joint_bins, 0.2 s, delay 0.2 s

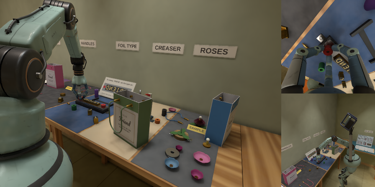R joints -40 51 75 -7 49 118, 448 398 47, 0 0 -100, 29 -96 0, 24, tips 0 -20 146, 18 9 146, -15 12 146. Torso joints 279. Base. Camera -151 -429 396, 82 49 -31, 53 -85 5

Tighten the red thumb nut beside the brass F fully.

129 117 137 127 128 125 72 128 128 128 128 128 128 128 128 128 128 128 128 128
